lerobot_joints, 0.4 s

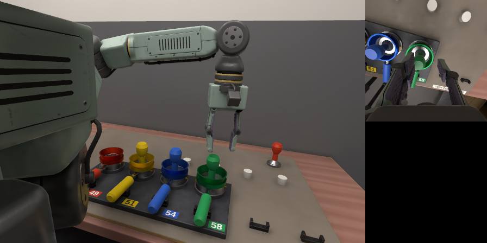R joints -36 113 69 118 60 96 77, 556 -189 153, 0 0 -100, 27 -96 0, 45. Torso joints 571. Base. Camera 78 -225 336, 92 27 -27, 30 -95 6
{"j1.pos": -36.0, "j2.pos": 112.8, "j3.pos": 69.0, "j4.pos": 117.6, "j5.pos": 60.2, "j6.pos": 96.3, "j7.pos": 76.5, "grip.pos": 38, "t1.pos": 570.6, "forward.pos": 0.0, "left.pos": 0.0, "turn_left.pos": 0.0}

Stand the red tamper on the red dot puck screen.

{"j1.pos": -24.0, "j2.pos": 113.1, "j3.pos": 76.6, "j4.pos": 100.1, "j5.pos": 64.9, "j6.pos": 97.9, "j7.pos": 83.4, "grip.pos": 38, "t1.pos": 570.6, "forward.pos": -0.1, "left.pos": 0.0, "turn_left.pos": 0.0}
